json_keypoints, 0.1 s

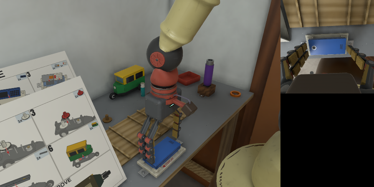R 314 138 48, 0 0 -100, 18 -98 0, 115. Camera -45 452 492, 72 -49 -49, -58 -82 -3
{"arm": {"points": [313.2, 138.0, 167.7, 301.8, 204.3, 47.6, 325.7, 71.6, 47.8]}}

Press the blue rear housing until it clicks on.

{"arm": {"points": [313.4, 138.2, 167.7, 301.3, 208.0, 47.5, 326.5, 68.0, 47.8]}}
